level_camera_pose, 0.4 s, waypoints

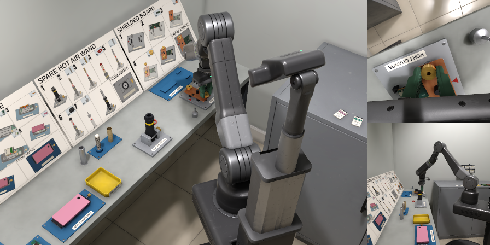R 101 1338 1587, 0 100 0, -81 0 -58, 25. Base. Camera 1385, 0 69 72, 100 -1 0
R525835647500600500419500442025 B500500500

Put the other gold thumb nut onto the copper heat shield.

R525835647500600500414500449040
